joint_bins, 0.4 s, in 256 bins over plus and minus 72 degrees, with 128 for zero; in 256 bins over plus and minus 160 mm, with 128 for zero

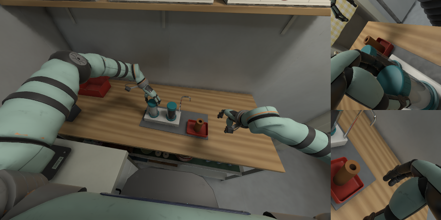R joints 30 70 -38 137 66 -90 87, 385 -234 213, 0 0 -100, 99 14 0, 67, tips 12 -1 104, 18 78 106, 4 79 105. L joints 94 35 -127 57 -23 69 49, 526 133 163, 1 0 -100, 34 94 0, 50, tips 21 -8 104, 17 -72 106, 2 -69 106. Torso joints 344. Base. Head 6 50. Camera 90 6 667, 61 7 -79, 10 -99 -1

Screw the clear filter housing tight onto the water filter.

128 128 128 128 128 128 128 210 128 128 128 128 128 128 128 128 128 129 130 128 132 131 121 136 185 129 133 128 128 124 128 128 124 128 128 128 128 128 128 128
